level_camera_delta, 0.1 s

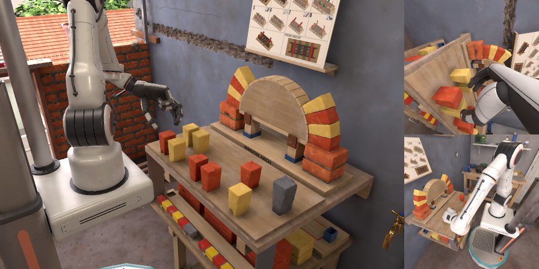R -145 560 1173, 42 70 -57, 81 -1 58, 69, tips 22 21 177, 34 112 178, 9 111 178, -14 57 94, -30 55 85. Base. Camera 709, 0 46 89, 100 1 0

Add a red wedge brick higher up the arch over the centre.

R496508496500501501500t500500500i500501500m500500500r500500500l500501500 B500500500
